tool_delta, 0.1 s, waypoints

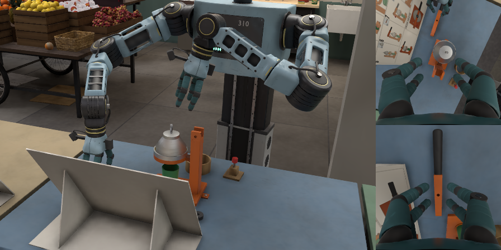R -260 641 1076, 0 100 0, 30 0 95, 32, tips 19 -24 131, 19 24 131, -19 24 131, -19 -24 131. L 4 390 1081, -30 96 0, -4 -1 100, 61, tips 19 39 131, 19 -38 131, -19 -39 131, -19 39 131. Base. Camera 719, 1 40 92, 100 -3 0

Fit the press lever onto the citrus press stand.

R500500520500500499499i500499500m500499500r500501500 L501500499500500500501t500500500i500500500m500499500r500500500 B500500500
